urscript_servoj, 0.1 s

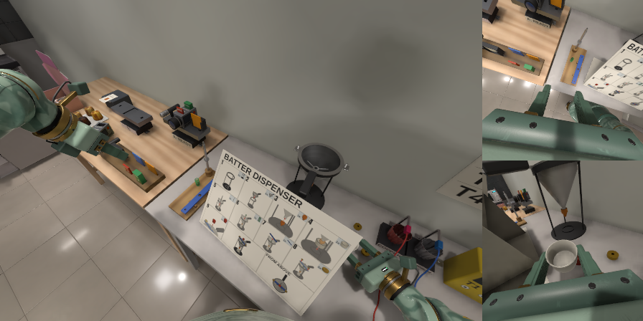R joints -19 62 -41 98 -105 -39 -11, 325 -329 931, 88 38 -28, 39 -92 1, 53. L joints 44 63 -31 116 107 -104 42, 456 315 1192, 37 -22 -90, -50 -87 1, 46. Torso joints 499. Base. Head 0 47. Camera 104 0 1536, 68 0 -73, -1 -100 0
servoj([-0.3280, 1.0789, -0.7190, 1.7153, -1.8284, -0.6866, -0.1930]) # right
rq_move(133) # right
servoj([0.7671, 1.1007, -0.5382, 2.0246, 1.8603, -1.8141, 0.7403]) # left
rq_move(149) # left
set_torso([0.499])
set_base([0.000, 0.000, 0.0000])
set_head([-0.0052, 0.8212])

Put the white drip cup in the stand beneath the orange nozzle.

servoj([-0.1462, 1.0226, -0.7506, 1.6509, -1.8554, -0.4956, -0.2324]) # right
rq_move(142) # right
servoj([0.7668, 1.1003, -0.5380, 2.0236, 1.8603, -1.8136, 0.7392]) # left
